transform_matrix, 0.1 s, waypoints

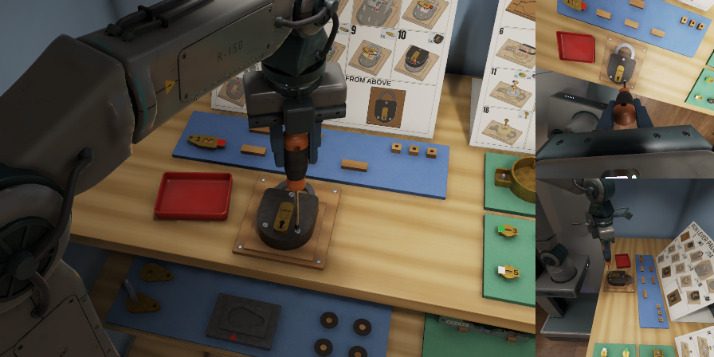R 386 -139 1068, 0 0 -100, 36 -93 0, 31. Camera -93 -257 1584, 63 21 -75, 25 -97 -6
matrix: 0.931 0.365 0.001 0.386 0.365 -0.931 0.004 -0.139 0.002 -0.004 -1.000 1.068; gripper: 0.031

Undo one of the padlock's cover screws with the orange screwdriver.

matrix: 0.952 0.307 0.001 0.386 0.307 -0.952 0.004 -0.139 0.002 -0.003 -1.000 1.059; gripper: 0.000
